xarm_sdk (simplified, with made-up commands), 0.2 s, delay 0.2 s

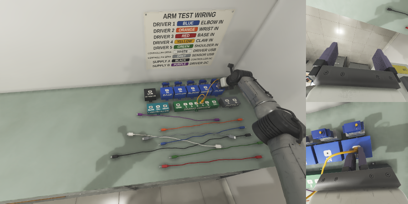R 732 -562 906, 52 -3 -85, -7 -100 0, 11. L 312 365 1218, 0 0 -100, 0 -100 0, 94. Base. Head -10 52. Camera 235 -13 1471, 61 -11 -79, -17 -98 0
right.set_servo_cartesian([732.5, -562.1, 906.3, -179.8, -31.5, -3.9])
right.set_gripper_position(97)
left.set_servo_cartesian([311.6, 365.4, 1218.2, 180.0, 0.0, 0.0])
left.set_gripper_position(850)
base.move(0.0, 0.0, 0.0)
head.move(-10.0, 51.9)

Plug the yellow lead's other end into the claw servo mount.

right.set_servo_cartesian([730.1, -561.7, 905.9, -179.7, -30.8, -4.0])
right.set_gripper_position(203)
left.set_servo_cartesian([310.5, 365.5, 1217.9, 180.0, 0.0, 0.0])
base.move(0.0, 0.1, 0.0)
head.move(-9.9, 51.9)
